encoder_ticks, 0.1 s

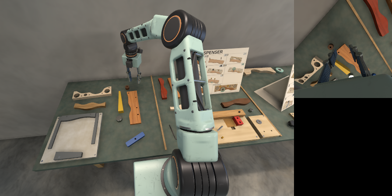R joints 6 52 34 74 -29 65 -123, 612 141 115, -2 -1 -100, -43 -90 2, 50. Torso joints 430. Base. Camera -4 126 680, 62 -7 -78, -11 -99 0
2112,2637,2435,2886,1713,2784,643,50,430,0,0,2048

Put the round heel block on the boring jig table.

2059,2705,2448,2787,1678,2808,551,50,430,0,0,2048
